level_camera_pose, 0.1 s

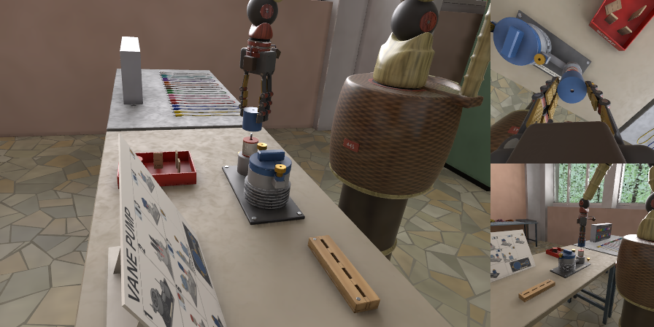R 46 308 1005, -1 100 0, -79 0 61, 57. Base. Camera 515, 3 43 90, 100 -7 0
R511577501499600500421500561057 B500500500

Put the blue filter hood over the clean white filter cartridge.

R512578501500600500421500561048
